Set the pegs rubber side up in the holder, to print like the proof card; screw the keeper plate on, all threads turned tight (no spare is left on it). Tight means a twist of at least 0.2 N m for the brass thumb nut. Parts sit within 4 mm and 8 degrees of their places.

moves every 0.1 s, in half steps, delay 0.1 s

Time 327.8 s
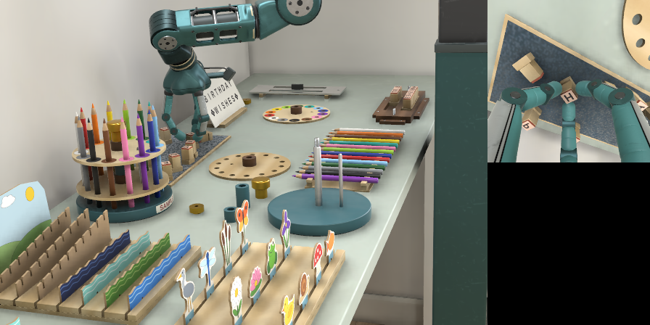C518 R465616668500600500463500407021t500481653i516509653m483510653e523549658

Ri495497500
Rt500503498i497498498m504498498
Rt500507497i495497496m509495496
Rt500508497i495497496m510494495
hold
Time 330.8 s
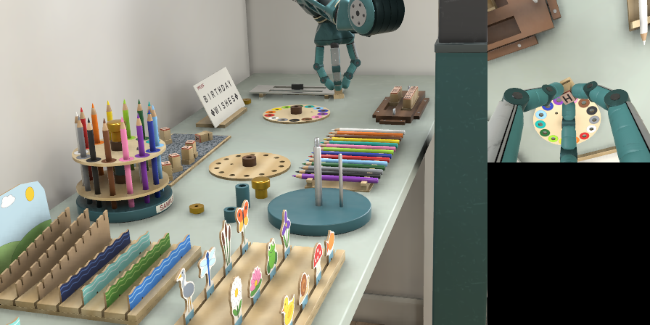C518 R551605715505600492407502463015t500483652i512507651m485509652e561556655

R597504558513516490500t499509496m510490494
R586504549510512491500t499509496m510490494
R571504532507508494500t499509496m510490494
R557502513506508496500t499509496i495497498m510490494
R539500499503506497500t499509496m510490494
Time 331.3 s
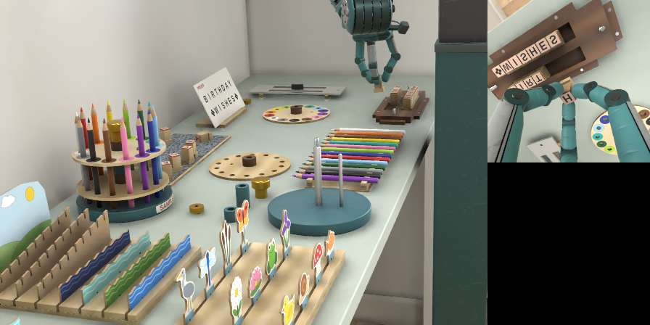C518 R575606727510600499403509478015t500483652i512507651m485509652e558556659

R524502495502504496500t499509496m510490494
R510516496t499509496m510490494
R503530499t499509496m510490494
R500532500t499509496m510489494
R500528500t499509496m510489494
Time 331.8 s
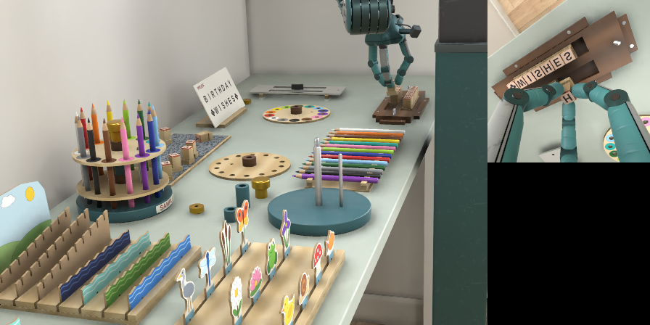C518 R581608727512599500402511482015t500483652i512507652m485509652e558556658

R500516500t499509496m510489494
Rt499510496i495497498m510489494
Rt499510496m510489494
Rt499509496m510489493
Rm510489493
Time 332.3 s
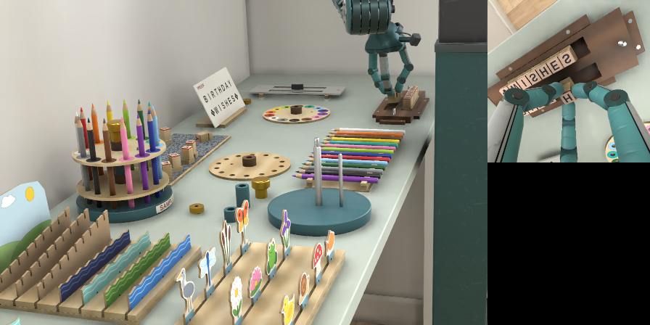C518 R581613727512599500402512482015t500484652i512507652m485509652e558556658

R500502504i496497497m510489493
R503504508502502501500t499509496m510489494
R504504510t499509496m510489494
R503504508t499509496i496497498m510489494
R502506505t499509495m510489493
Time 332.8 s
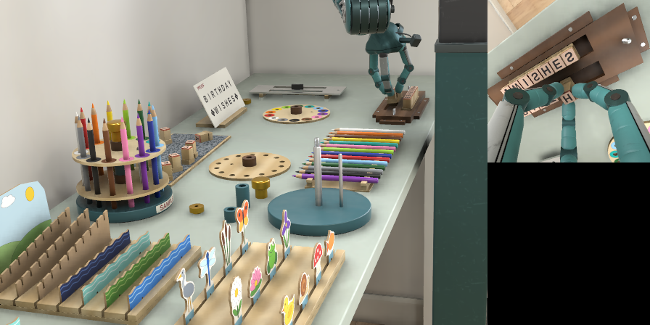C518 R582613728511599500402511483015t500484652i512507652m485509652e558556659

R499506502t499509495m510489493
R497504501t499509495m510489493
R495502502t499509496m510489493
R495502502t499509496m510489493
R498504499503500503500t499509496m510489493
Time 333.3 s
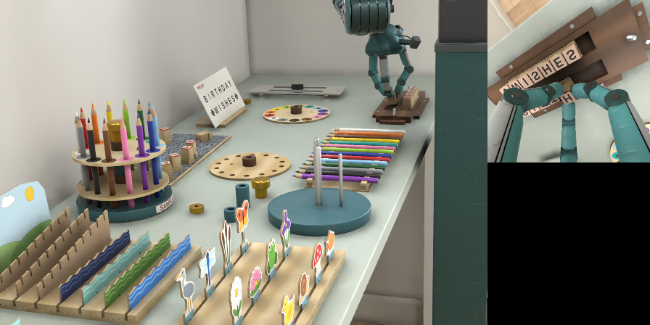C518 R582614729512599500402511483015t500483652i512507652m485509652e558556660

R503506497510498508500t499509496m510489493
R508506497513498510500t499509496m510489493
R508506501513500510500t499509496i496497498m510489493
R507506503508500508500t499509496m510489493
R507504509495500507500t499509496m510489493
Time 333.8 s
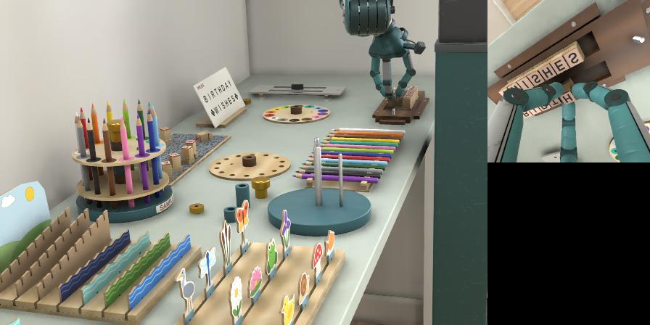C518 R582616729505600508402507483015t500483652i512507652m485509652e557556656

R504504510490500504500t499509496m510489494
Rt499509496i496497498m510489494
R501500503497500501500t499509496i496497498m510489494
Rt499509496i496497498m510489494
Rt499509496i496497498m510489493
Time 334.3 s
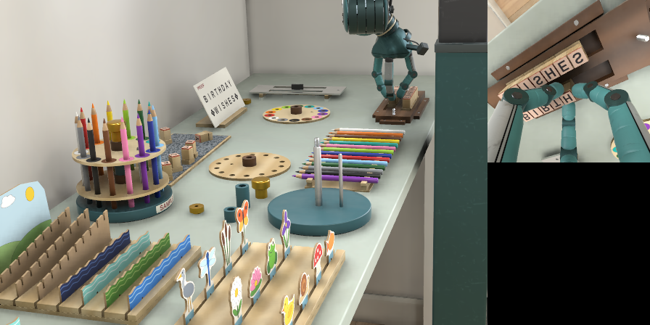C518 R583616730502600504402502482015t500484652i512507652m485509652e557556659

Rt500505498i498498499m506494497
Rt500501500i499500500m501499500
Rt500499500i501500500m499500500
Rt500498500i502501500m499501500
Rt500498500i502501500m498501500
Rt500498500i502501500
Rm499501499
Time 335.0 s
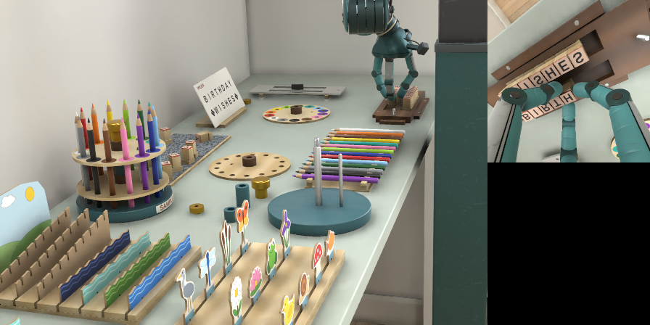C518 R583616730502600504402502482020t500481652i514508652m483510653e557556660

hold
R498496499m500500499
R498486499t500501499
R500476500t500500499i502501500m500500501
R501466498t500499500i503502500
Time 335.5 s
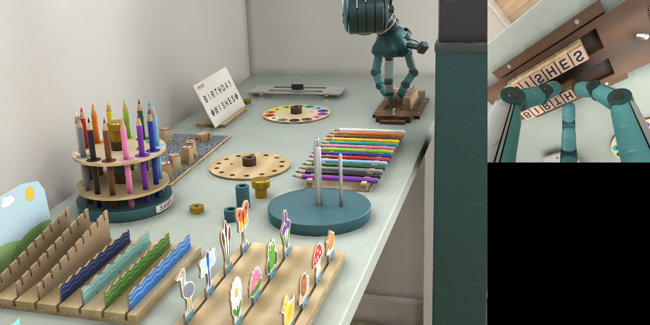C518 R583615730502600504402502482022t500480652i515509652m482510652e557556660

R493468497500498500500
R478480491500492500500
R457490484500486500500
R435496475498478499500
R412496468498470499500
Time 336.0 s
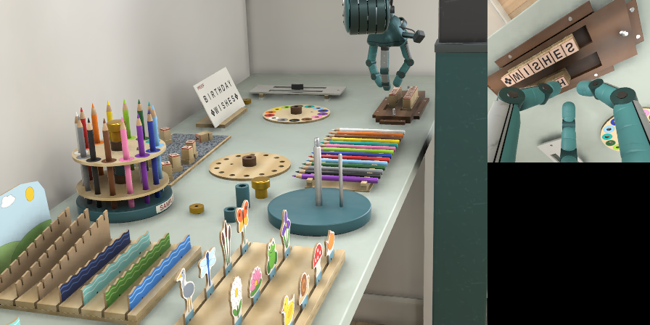C518 R580609729502600504402502479025t500479652i518510652m482510653e557556656

R392498462500464500500
R383498458499460502500
R380500456497458501500
R380500456497460501500
R380502456497460501500
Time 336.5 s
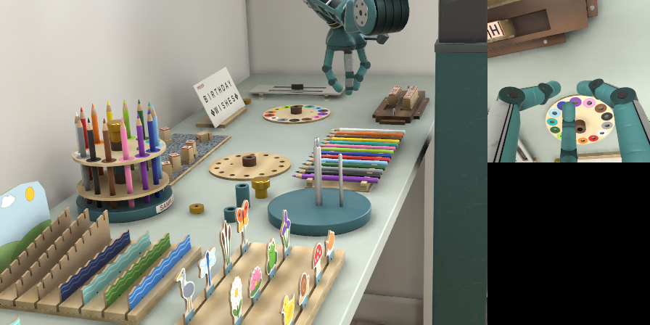C518 R551608719502600504415504448025t500479652i518510652m482510653e564555648

R377502457497458503500
R377502457497458503500
R377502457497458503500
R376502455497458501500
R375502457497458501500
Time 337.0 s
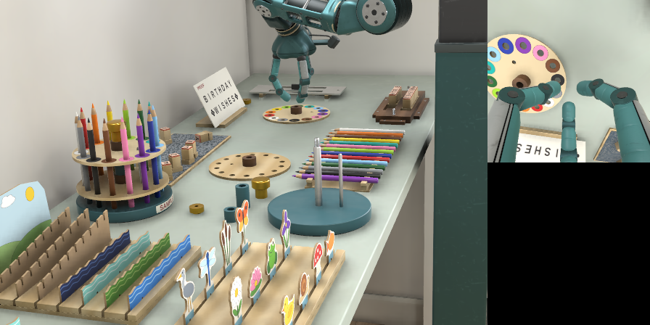C518 R520609708501600503440503420025t500479652i518510652m482510653e565556657

R377504457497460501500
R375504457497460501500
R376504455497458501500
R380504456497458501500
R379504458497460501500
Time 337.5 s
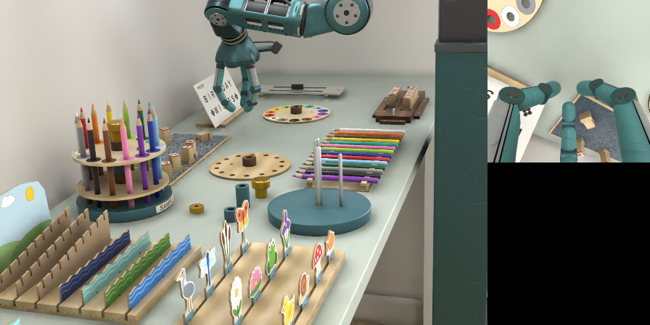C518 R489610696501600502473502404025t500479652i518510652m482510653e548555664

R383504458497462501500
R391504461497464501500
R406506465499468502500
R421504471499472502500
R439504479499478502500
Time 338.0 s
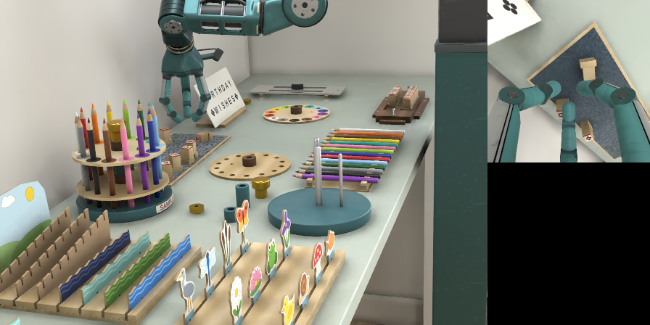C518 R460611685501600501506501400025t500479652i518510652m482510653e526550664

R456504486499486502500
R475506492499492502500
R489502495
hold
hold
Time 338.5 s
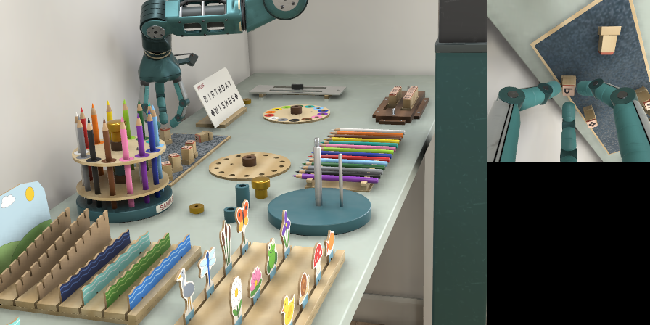C518 R449612682500600500518500402025t500479652i518510652m482510653e518546663

hold
R500510500t500498501i501501501m499501500
R498520499500502500500
R498522499t500499500i501501500
R498516499
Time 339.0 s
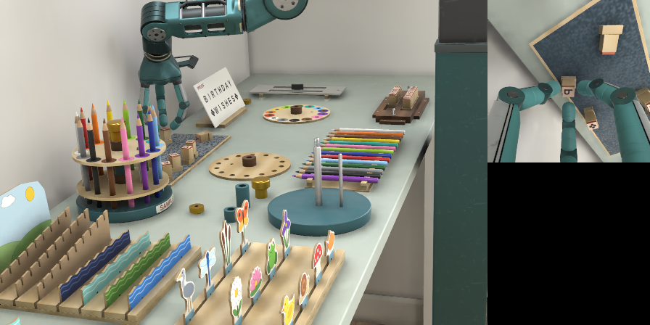C518 R449614682500600500518500402027t500478653i519511653m481511653e517546663

hold
R500502500
hold
hold
Rt500505500i496498500m505497500
hold
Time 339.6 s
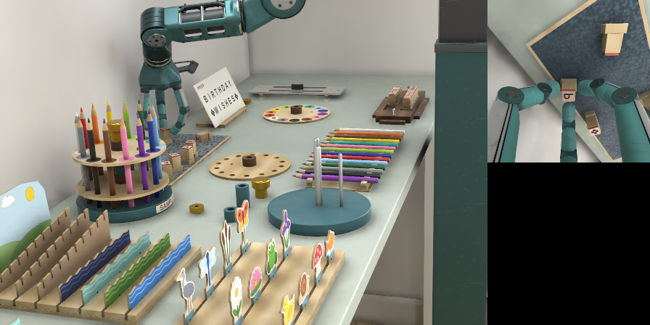C518 R449616682500600500517500402028t500478652i519511652m481511653e517546663

hold
Rt500502500m505497500
Rt500499500i501500500m505497500
Rm505497500
Rt500503499i497498499m503499498
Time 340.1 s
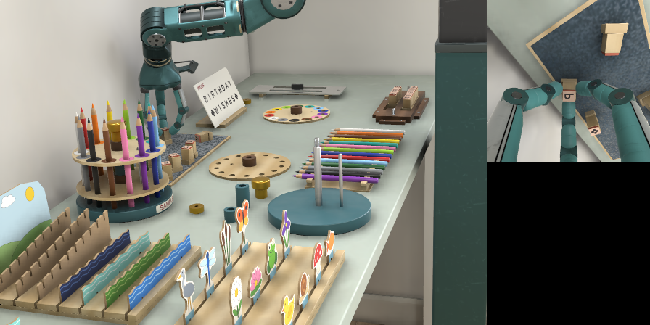C518 R449616682500600500517500402019t500482653i517510653m487508653e517546663

Rt500507498i493496497m505497496
Rt500510496i489493495m508495494
Ri488493494m509495494
Rm508495495
Rm508496496
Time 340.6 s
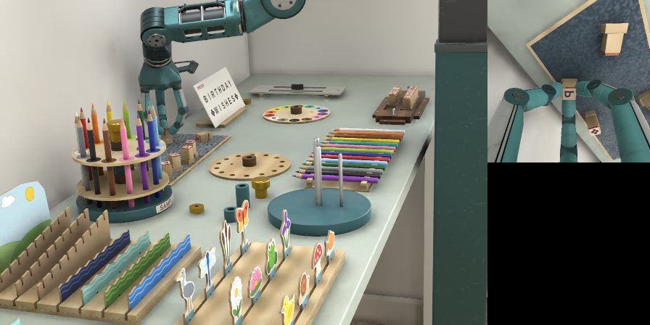C518 R449616682500600500517500402014t500484652i516509652m491505651e517546663

hold
Rt500508496
hold
R500498500
R500494500
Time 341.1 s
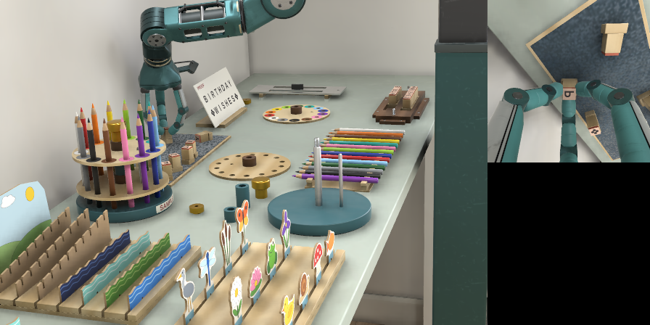C518 R449616682500600500517500402013t500484652i516509652m491505651e517546663

R503494499500490500500
R505496498503470499500
R505500498503454497500
R508500497506446496500m507496496
R507500499506448496500
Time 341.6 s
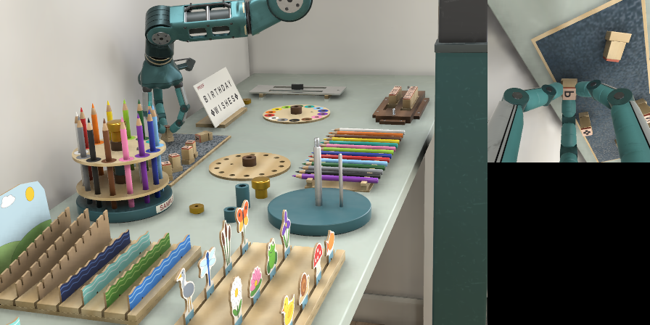C518 R450615681501600502535501406013t500484652i516509652m491505651e521548663

R505500498505456498500
R503504499503470499500
R503508499500484500500m506497497
hold
R500502500
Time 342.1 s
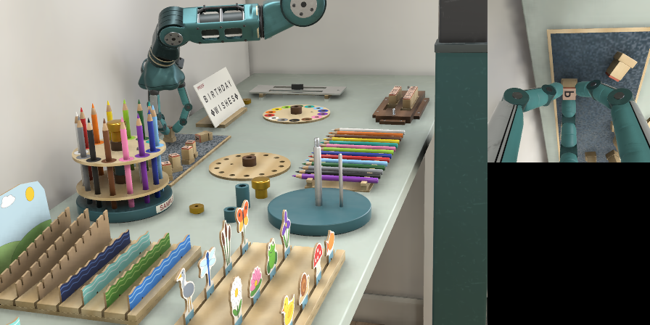C518 R451616681502600506563503423013t500484652i516509652m491505651e527550663

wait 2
Rt500504498i494497497m503498498
Rt500499500i499500500m501500500
Ri501500500m499501500
Rt500499500i501501500m498501500
Rt500498500i502501500m498501500
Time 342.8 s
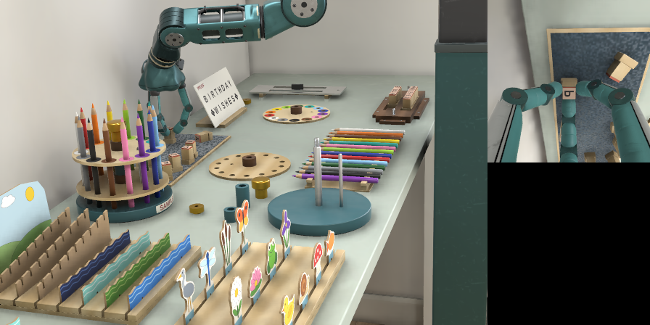C518 R451616681502600505564503423016t500482652i517510653m490506651e527550663

Rt500498500i502501500m498501500
Rt500498500m498501500
Rt500499500m495503501
R500496500i499500500m495503501
R500486500m495503501
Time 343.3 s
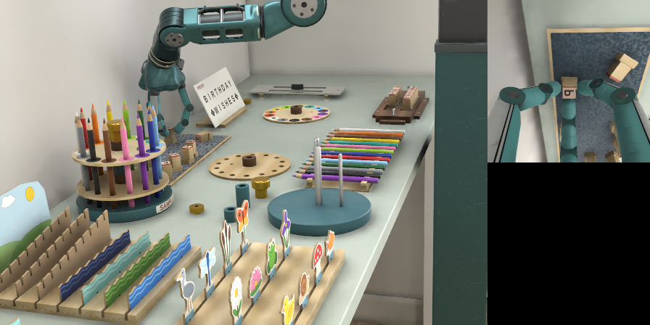C518 R451616681502600505564503423021t500479652i519511653m487507651e527550663

R500474500
R500466500
R500468496500506500500
R495478487500514500500
R487488475497526501500
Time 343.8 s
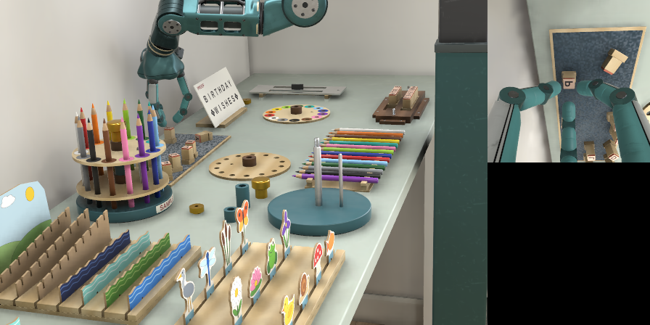C518 R451610680501600505562503421025t500479652i518510653m482510652e527550662

R481494462497540501500
R479500452497550503500
R477504447497554503500
R478510450495552502500
R481512457495546502500
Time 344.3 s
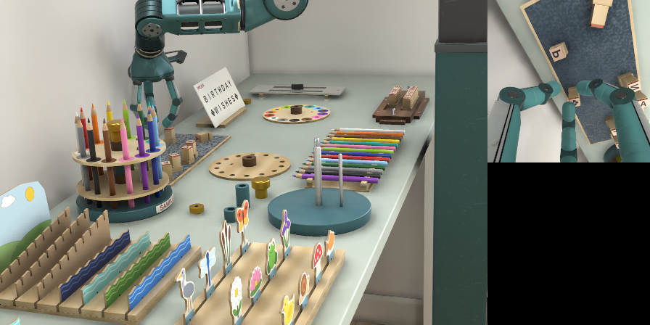C518 R446609669501600502527502404025t500479652i518510653m482510652e517546658

R485512468497536501500
R490512478497524501500
R495508487497514501500
R498504495
hold
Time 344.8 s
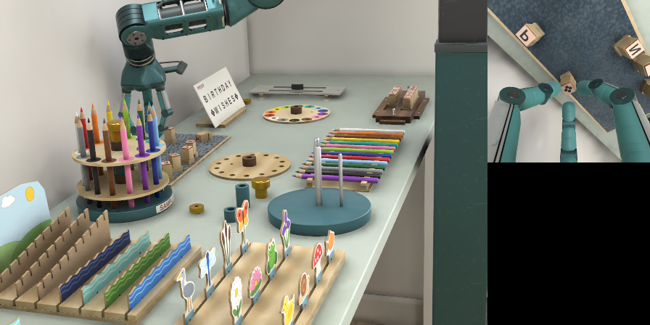C518 R443612663500600500503500400025t500479652i518510653m482510652e507539655

hold
R502512501t500498500i501501500m498501500
R504522502503498499500
R501522503
R500514500
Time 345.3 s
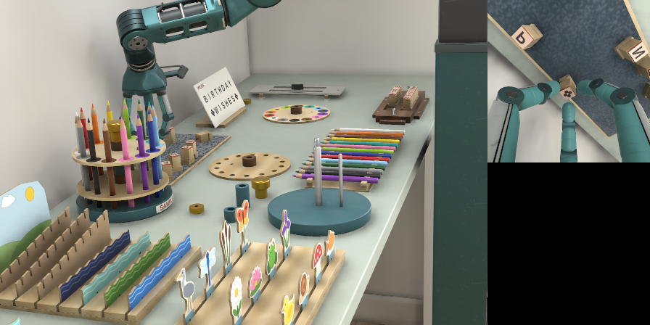C518 R443615663500600500504500400027t500478652i519511653m481511652e506539654

R500508500
hold
hold
hold
Rt500505500i495497500m504498500
hold
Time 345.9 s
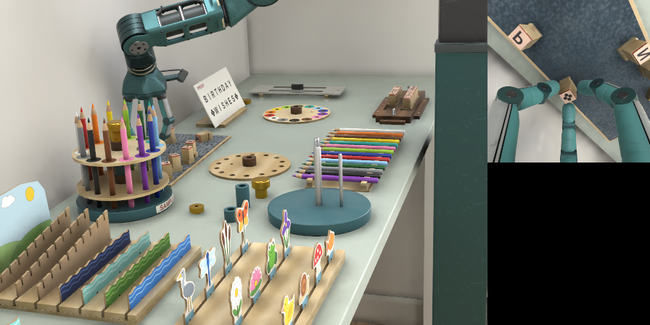C518 R443616663500600501504501400028t500478652i519511653m481511652e506538654

Rm504498500
Rt500505500i495497500m504497500
Rt500499500i495497500m500500499
Rt500499500i495497500
Rt500504499i496498498m505497498
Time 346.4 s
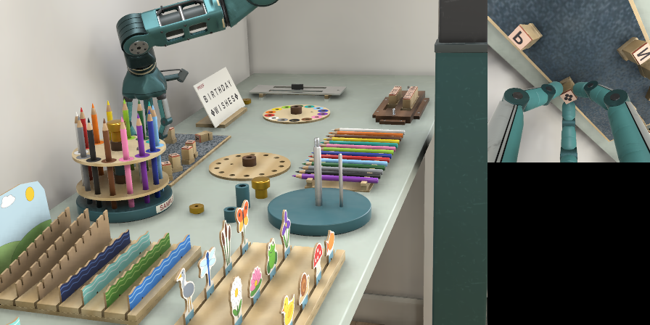C518 R443616663500600501504501400018t500482653i513508653m483510653e506538654

Rt500508497i494496495m509495496
Rt500510496i492496494m511493495
hold
hold
Rm511494495
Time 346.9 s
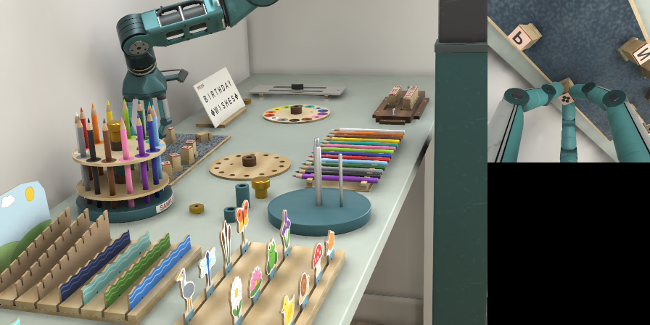C518 R443616663500600501504501400014t500483652i510506651m485509652e506538654

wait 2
R500484500t500509496m512494494
R500468500
R500452500
R501448503
R502464516498504499500
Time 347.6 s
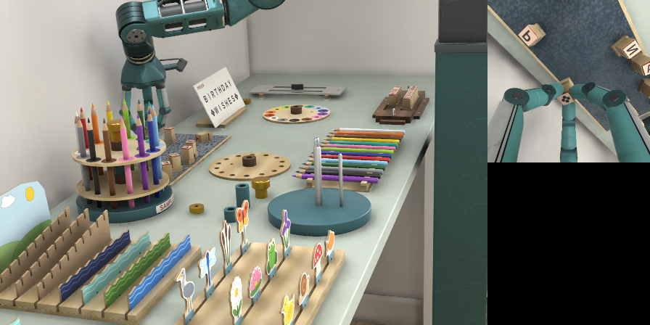C518 R443609663500600501504501400014t500483652i510506651m485509652e508539654

R508486534498508499500
R528498546495514496500
R555500551490518492500
R586498544488522486500
R608496536488524482500i494497497m513494494
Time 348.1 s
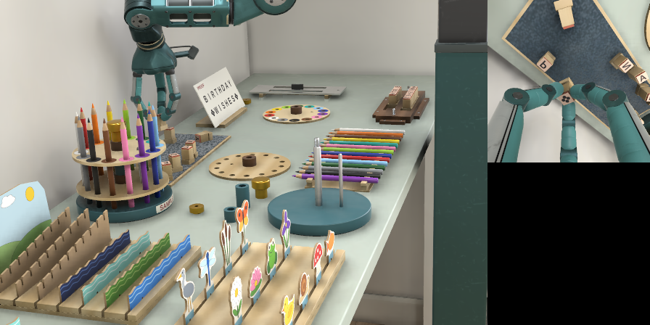C518 R451606672504600495493496400014t500483652i510506651m485509652e512543659

R618496534489524485500
R620498535491522490500
R619498537494518498500
R618498538494514504500
R618496540494516504500
